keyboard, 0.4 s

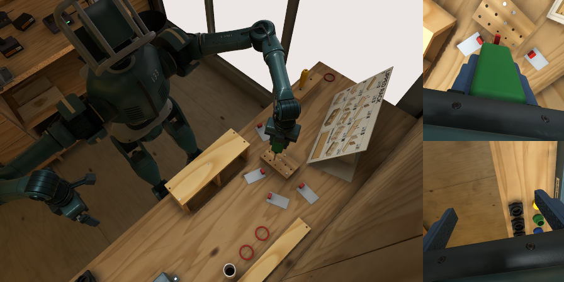R -449 802 229, 1 100 0, 69 0 -73, 110. L 176 923 492, -1 100 -1, 93 0 -37, 42. Base. Camera 1147, -7 87 49, 100 8 0

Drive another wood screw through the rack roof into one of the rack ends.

L> d29 f12 w17 q5 x10
